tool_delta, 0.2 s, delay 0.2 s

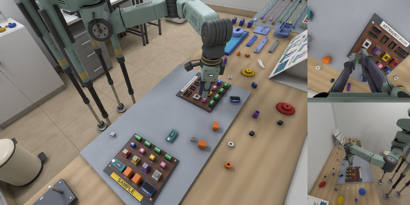R 155 487 464, 0 100 -1, 13 1 99, 13. Base. Camera 570, -8 75 66, 99 10 0

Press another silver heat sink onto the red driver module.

R476571500499501535493 B500500500
